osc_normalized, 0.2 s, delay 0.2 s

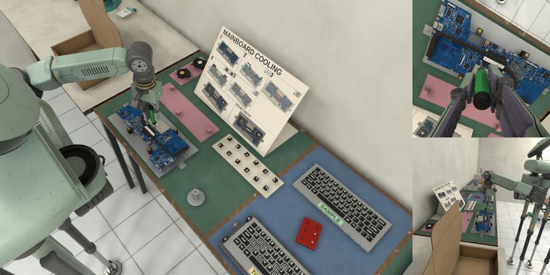R 536 161 149, 0 0 -100, -46 89 0, 20. Base. Camera 227 -494 974, 38 45 -81, 76 -65 0

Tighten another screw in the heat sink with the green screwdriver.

[0.002, -0.001, 0.000, -0.004, -0.007, 0.699, 1.00, 0.000, 0.000, 0.000]
